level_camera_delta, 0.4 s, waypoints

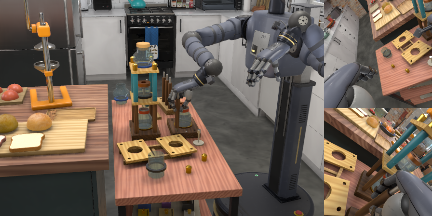R 68 568 1452, -20 98 0, -98 -20 -1, 12, tips 15 33 124, 24 59 125, 6 61 125, -10 43 55, -22 42 50. L 353 379 1241, 0 100 0, 94 0 33, 96, tips 15 12 123, 21 -106 124, 4 -106 125, -13 -107 122, -28 -104 102. Base. Camera 699, 0 36 93, 100 0 0

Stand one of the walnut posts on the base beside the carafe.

R501507500499500507488t500510497i499496499m500492496r500499500l500500500 L500500500 B500500500
